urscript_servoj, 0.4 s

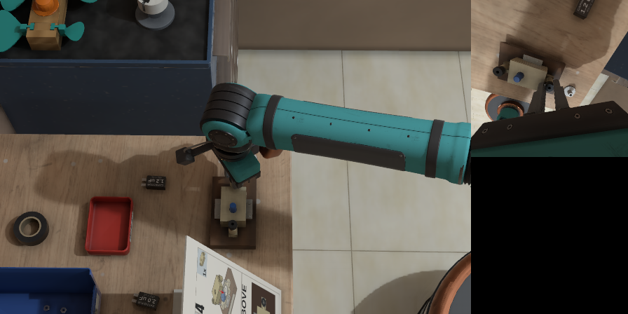R joints 19 10 89 0 81 132, 725 -226 67, 0 0 -100, 48 -88 0, 17. Camera 719 407 1363, 0 -46 -89, -100 3 -2
servoj([0.3276, 0.1771, 1.5542, -0.0001, 1.4061, 2.3090])
rq_move(217)

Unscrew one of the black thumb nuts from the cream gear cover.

servoj([0.3288, 0.1764, 1.5538, 0.0008, 1.4077, 2.0477])
rq_move(230)
